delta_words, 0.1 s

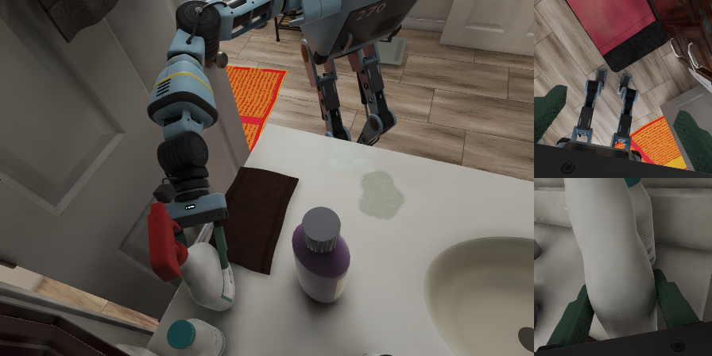R -181 526 171, 16 46 -87, -98 1 -18, 56. L 396 355 667, 0 100 0, -93 0 -38, 110. Camera 620, -11 83 55, 99 13 0

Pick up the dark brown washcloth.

R left 1 down 5 near 4 tipnear 1 close 10 L away 1
